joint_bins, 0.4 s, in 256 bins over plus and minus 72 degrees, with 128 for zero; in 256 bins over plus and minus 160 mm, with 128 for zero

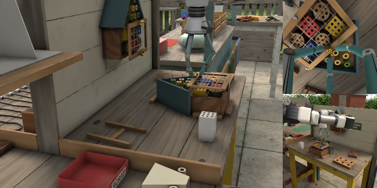R joints 67 69 -66 111 -98 95 -129, 434 -301 983, 0 0 -100, 98 -19 0, 31, tips 0 -22 199, 19 11 199, -19 11 200. Torso joints 421. Base. Camera 738 821 1310, -9 -94 -34, -99 10 -2

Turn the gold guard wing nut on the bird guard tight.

129 127 126 125 128 127 160 46 128 128 128 128 128 128 128 128 128 128 128 128 128
